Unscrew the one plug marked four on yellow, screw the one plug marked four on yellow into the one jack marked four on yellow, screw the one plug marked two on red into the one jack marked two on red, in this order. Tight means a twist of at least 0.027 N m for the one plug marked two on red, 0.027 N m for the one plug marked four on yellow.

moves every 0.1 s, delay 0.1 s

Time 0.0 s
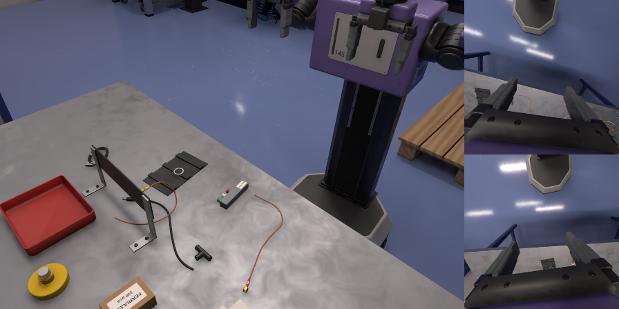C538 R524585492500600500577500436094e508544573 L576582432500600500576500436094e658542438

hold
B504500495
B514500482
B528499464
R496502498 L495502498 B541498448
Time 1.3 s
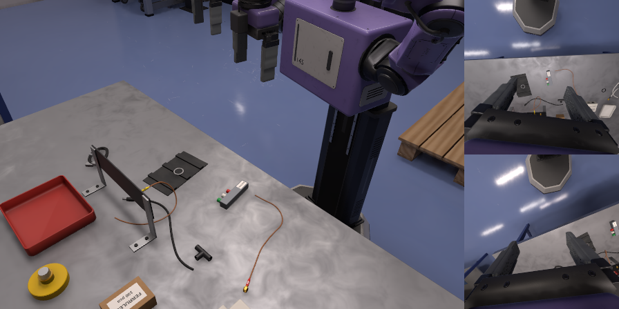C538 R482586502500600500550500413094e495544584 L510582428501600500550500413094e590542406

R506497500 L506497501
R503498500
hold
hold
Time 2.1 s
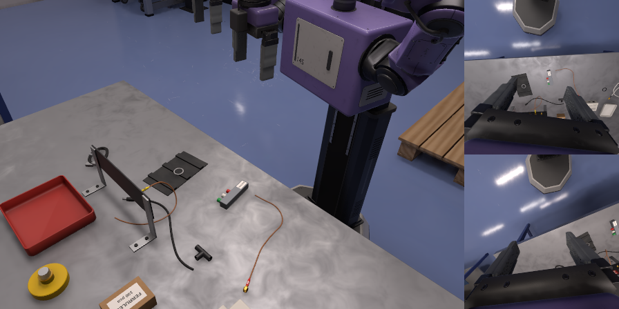C538 R483585502499600500550500413094e495544584 L512582428500600500550500413094e591542405

hold
hold
hold
hold
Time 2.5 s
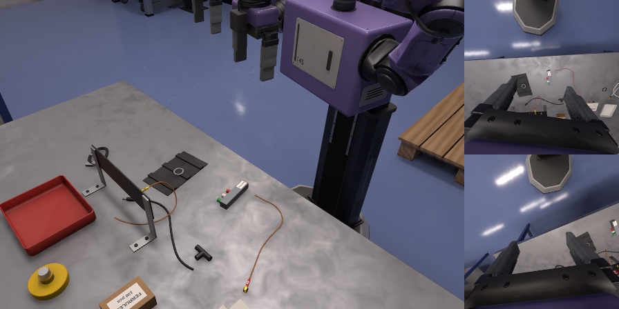C538 R483585502500600500550500413094e495544584 L511582428500600500550500413094e591542405

B500500500
L498501497499499501500
L493502493497499503500
L487504486494497506500
L481505478490496509500
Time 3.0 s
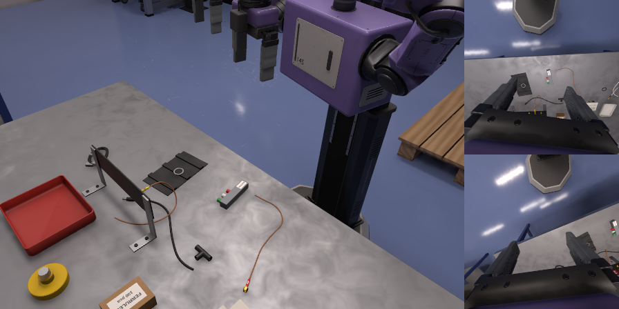C538 R483585502500600500550500413094e495544584 L510582427498600498551500414094e591543405

L474505470487494512500
L467504463484494516500
L460501457481493520500
L453497452478494524500
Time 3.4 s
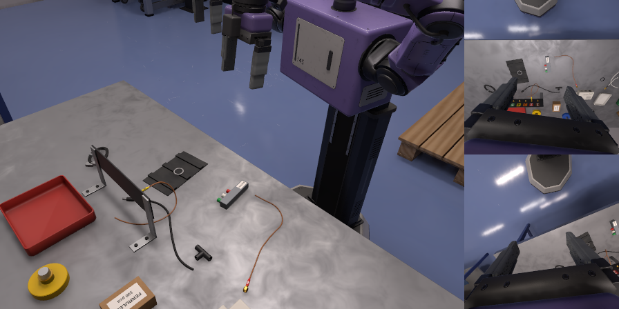C538 R483585502500600500550500413094e495544584 L502584417486598484556495417094e590543405

L447489449475495528500e495507495
L443480449473498532500
L439469453471501535500
L437457460469506538500
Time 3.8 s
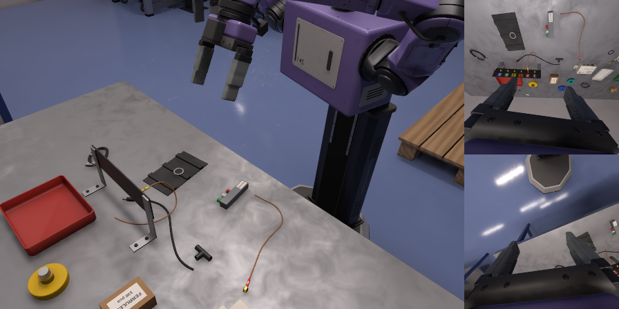C538 R483585502500600500550500413094e495544584 L484579399457579455563491423094e588545403

L436447472468511539500
L437439489468518540500e496504497
L440437508468525538500e496504497
L444440530468532535500e496504497
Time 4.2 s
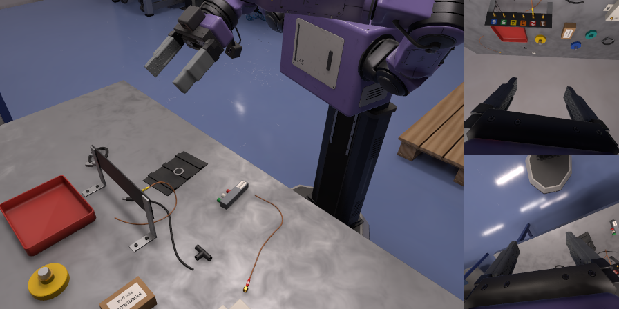C538 R483585502499600500550500413094e495544584 L466565392429542443558489419094e586546403

L452450551468539530500e495505497
L460466571467545522500e494506497
L471488586466549513500e494506497
L482515595465550503500e492506497
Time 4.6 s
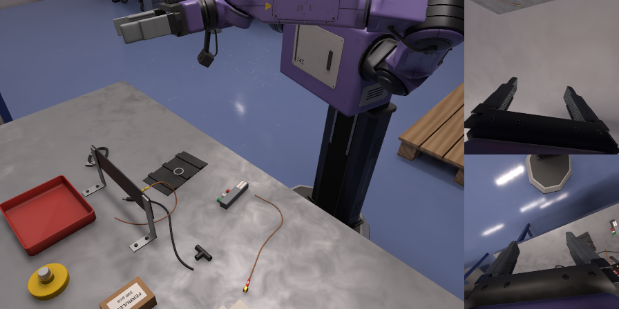C538 R483585502500600500550500413094e495544584 L449549410403498477522468408094e584548402

L494543596463549493500e491505498
L505570587460546483500e490505500
L514592570456540476500e489504501
L521608546452533470500e488503503
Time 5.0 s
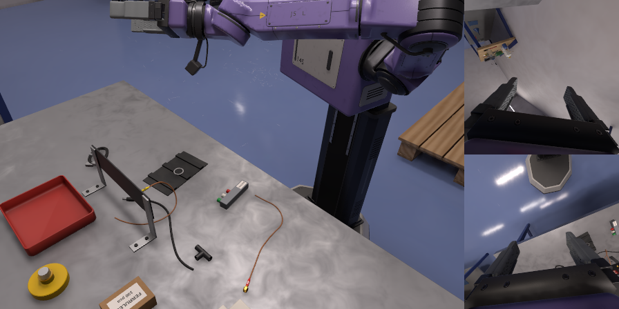C538 R483585502500600500550500413094e495544584 L448561436403506522479437425094e581548403

L526615519449525468500e486502505
L528613492446517467500e485501507
L527605467443510470500e484500509
L524589448442504474500e483499511
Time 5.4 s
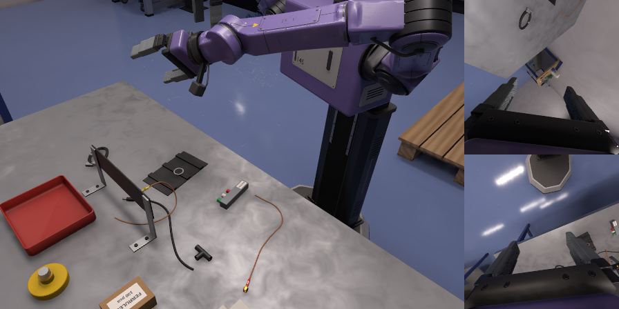C538 R483585502500600500550500413094e495544584 L455596443421553531440424476094e577549404

L519571435441500479500e482498513
L514550429442498485500e481498514
L507530428442497490500e481498515
L502512433444498496500e481498516
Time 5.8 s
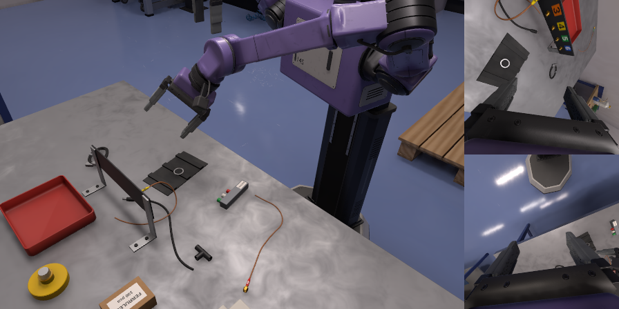C538 R483585502499600500550500413094e495544584 L461619424437577489423440522094e571549408

L496497439446499500500e481499516
L493485448449500503500e482500516
L491478457452501505500e483501515
L490474467455502506500e483502514
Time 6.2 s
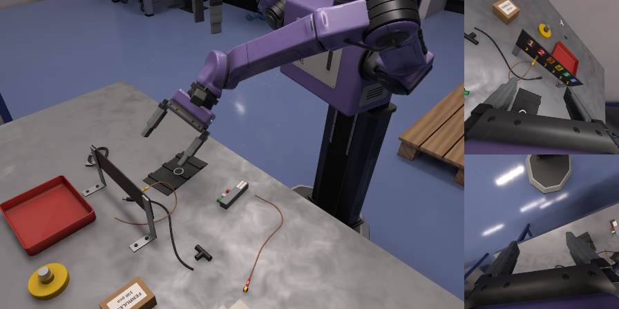C538 R483585502500600500550500413094e495544584 L461619404438559448422462550094e566549412

L490472477458503507500e484503513
L490473485462504507500e485503512
L491474492466505507500e487504511
L492477497471506507500e489503509
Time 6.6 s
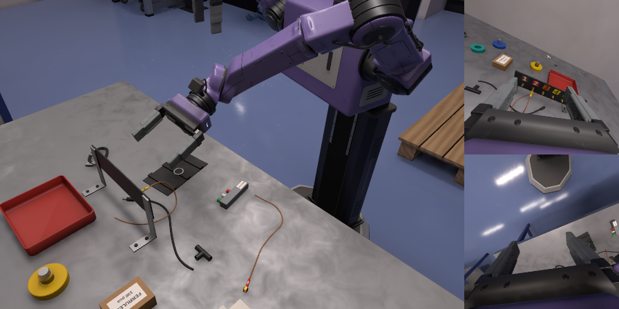C538 R483585502500600500550500413094e495544584 L458611397433527430426484565094e561550416

L494481501476506506500e491503507
L495485503481505505500e492503505
L497490504487503504500
L498494503492502502500
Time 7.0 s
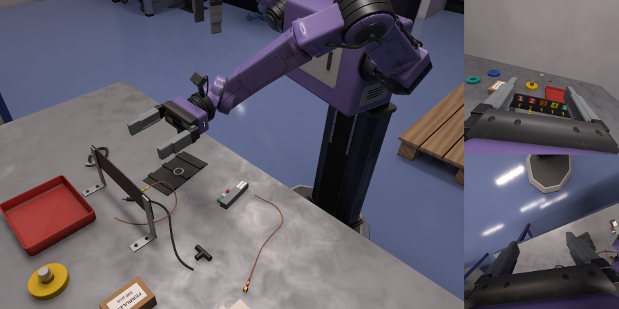C538 R483585502500600500550500413094e495544584 L456605397428505430430497572094e559551418

hold
hold
L500499500
hold
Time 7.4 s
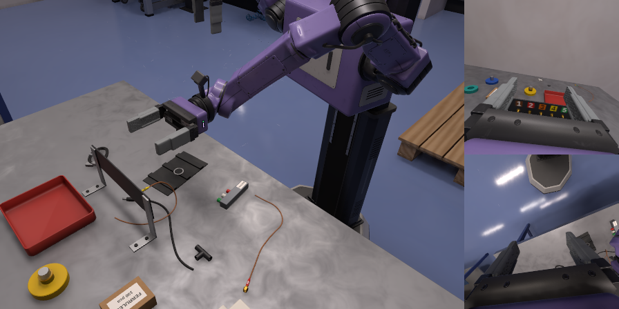C538 R483585502500600500550500413094e495544584 L455604397427500431431500573094e558551418

hold
L500510500500500501460
L500520500500500501460
L500531500500500500460
L500535500500500500473e485520498
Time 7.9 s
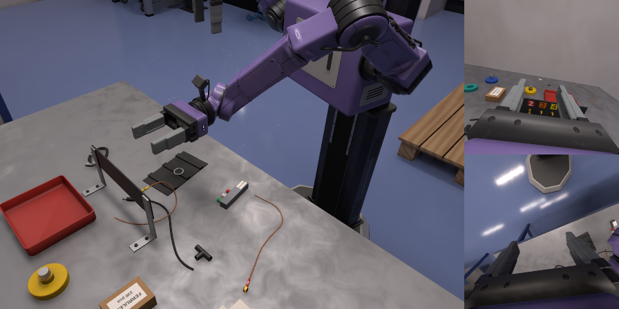C538 R483585502499600500550500413094e495544584 L455608397427500431431500573054e556553418

L500532500e487519497
L501525500
L501516500
L501510500
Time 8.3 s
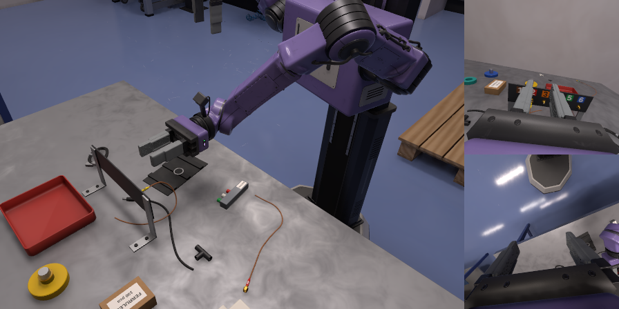C538 R483585502500600500550500413094e495544584 L455618397427500431431500573034e552558418

L500505500
L500503500
hold
hold
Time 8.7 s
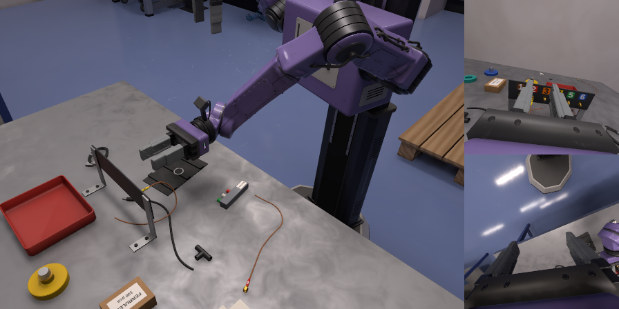C538 R483585502500600500550500413094e495544584 L455619397427500431431500573034e552559418

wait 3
L498509495500500500485
L496518490
L493530482
L491535477e488528495
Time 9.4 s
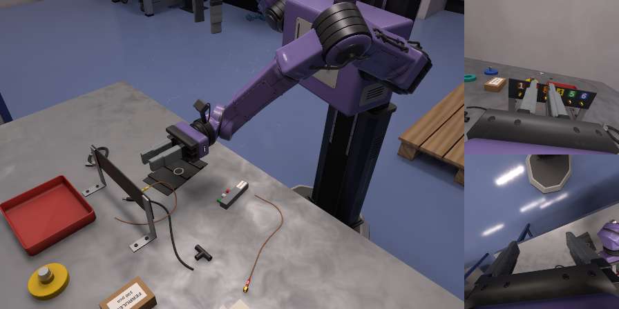C538 R483585502499600500550500413094e495544584 L455622395427500431431500573019e550562417

L491534478e489528495
L492526482e491523496
L493516488e494516498
L494509492497500497495
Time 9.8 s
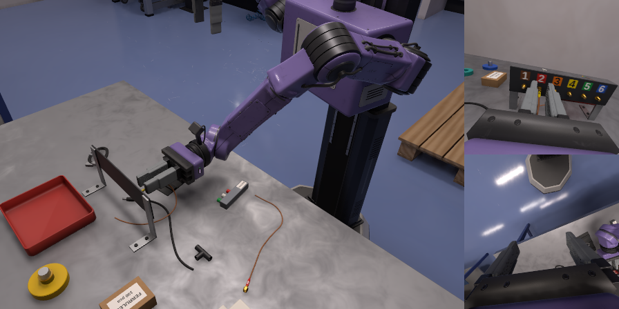C538 R483585502500600500550500413094e495544584 L452632389428500431431500572019e547570416

L496505495485500486500
L498502497471500473500e491494519
L499500499460500462500
L500499500454500457500e489488531
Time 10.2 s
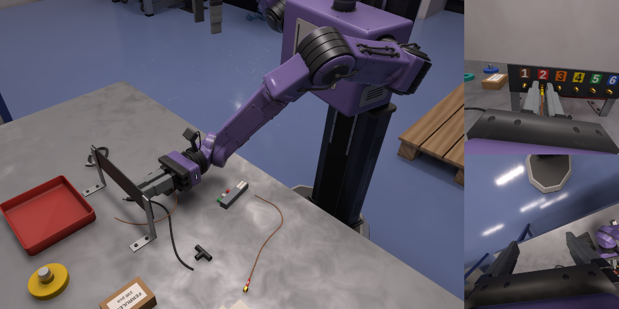C538 R483585502500600500550500413094e495544584 L450633387427500431433524570014e544569421

L500499500452500455500
L501499500451500455500e490492533
L501500500451500455500e491495530
L500499500451499455500e494498520
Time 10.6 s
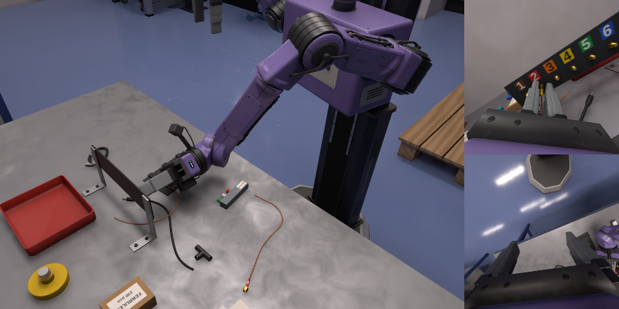C538 R483585502500600500550500413094e495544584 L450633387427500431465586536014e541566431

L500500500452499455500e497499511
L500499500451499454500e499499505
L501500500452500454500e500498502
L500500500454500456500e501500497
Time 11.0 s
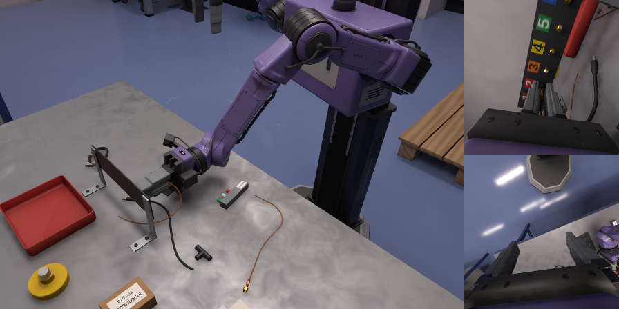C538 R483585502500600500550500413094e495544584 L450633387428500431507599492014e540566434

L500500500466500468500e501501495
hold
hold
L500500500498500498485
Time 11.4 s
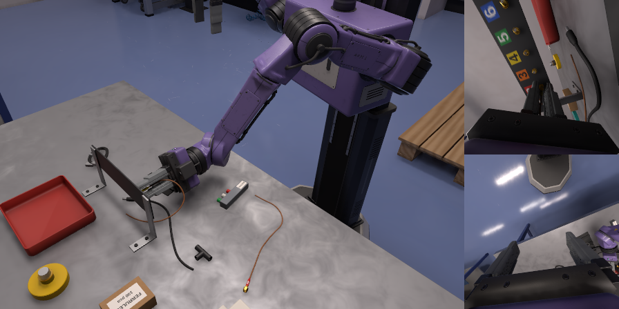C538 R483585502500600500550500413094e495544584 L450633387428500431539583459014e540566433

hold
hold
hold
L501501500503500502500
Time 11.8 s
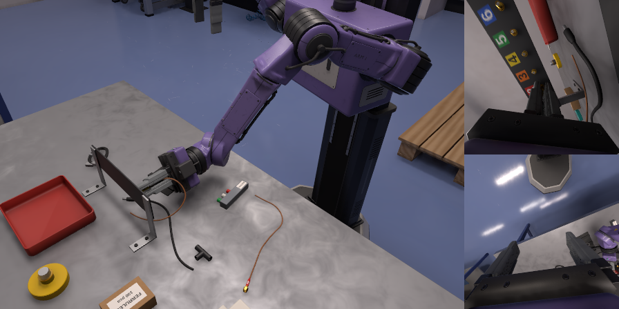C538 R483585502500600500550500413094e495544584 L450633387428500431539582459008e540566433

L501501500517500515500
L501501500533500531500e507504476
L501501501547500544500
L501501501553500550500e513510462
